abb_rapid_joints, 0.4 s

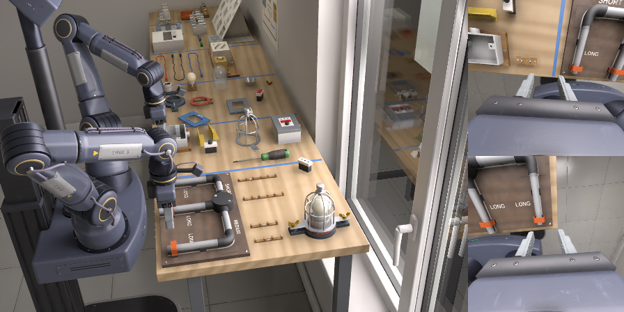R joints -51 -18 -41 129 -33 73 24, 263 -267 152, -2 0 -100, 0 -100 0, 48. L joints -42 -12 -18 133 -26 65 36, 261 190 152, 7 0 -100, 0 -100 0, 48. Torso joints 493. Base. Camera 324 -1424 1023, 9 85 -52, 99 -14 -6
T_ROB_R: MoveAbsJ [-50.7,-17.9,-41.0,128.7,-32.6,73.4,23.6], vmax, fine, tool0;
T_ROB_R: g_MoveTo 48.5;
T_ROB_L: MoveAbsJ [-41.7,-11.9,-17.7,133.3,-26.0,65.2,36.4], vmax, fine, tool0;
T_ROB_L: g_MoveTo 48.3;
Set_torso [493.2];
Set_base [0.0,0.0,0.0];

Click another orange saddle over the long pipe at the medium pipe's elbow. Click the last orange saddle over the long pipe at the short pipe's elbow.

T_ROB_R: MoveAbsJ [-50.7,-18.0,-40.7,128.7,-32.5,73.6,23.8], vmax, fine, tool0;
T_ROB_L: MoveAbsJ [-44.3,-12.4,-20.2,133.0,-26.8,66.1,36.7], vmax, fine, tool0;
Set_base [0.0,-0.1,0.0];
